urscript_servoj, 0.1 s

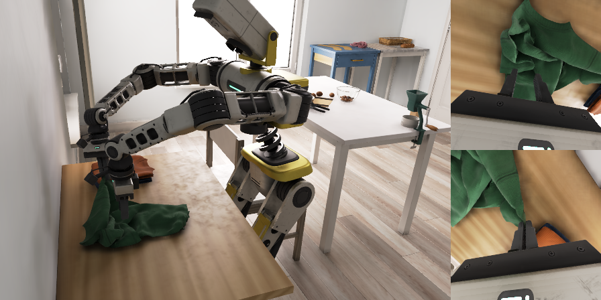R joints 82 40 -101 79 -79 64 -18, 512 -182 75, -1 27 -96, 80 -58 -17, 3. L joints 100 13 -128 74 -66 56 44, 514 73 86, 1 -8 -100, -12 -99 7, 35. Torso joints 372. Base. Camera 713 1041 710, -44 -80 -41, -88 47 3
servoj([1.4393, 0.6979, -1.7660, 1.3706, -1.3727, 1.1155, -0.3228]) # right
rq_move(248) # right
servoj([1.7403, 0.2314, -2.2276, 1.2928, -1.1487, 0.9789, 0.7609]) # left
rq_move(175) # left
set_torso([0.372])
set_base([0.000, 0.000, 0.0000])

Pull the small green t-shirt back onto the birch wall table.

servoj([1.4366, 0.6968, -1.7664, 1.3683, -1.3732, 1.1133, -0.3254]) # right
rq_move(252) # right
servoj([1.6894, 0.1660, -2.2177, 1.2258, -1.1903, 1.0120, 0.8132]) # left
set_torso([0.373])
